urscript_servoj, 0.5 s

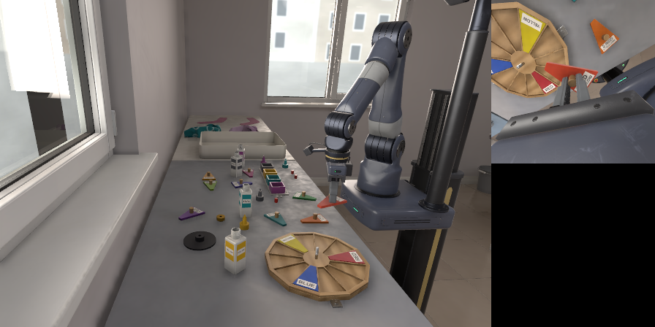R joints -37 20 110 0 53 54, 316 196 148, -4 -4 -100, -29 -96 5, 14. Torso joints 501. Base. Camera 678 1009 531, -11 -94 -32, -99 10 3
servoj([-0.6540, 0.3468, 1.9187, -0.0051, 0.9303, 0.9506])
rq_move(222)
set_torso([0.501])
set_base([0.000, 0.000, 0.0000])

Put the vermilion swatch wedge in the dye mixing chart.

servoj([-0.8186, 0.6333, 1.8003, 0.0323, 0.7646, 1.1083])
rq_move(255)
set_base([0.000, 0.000, 0.0001])
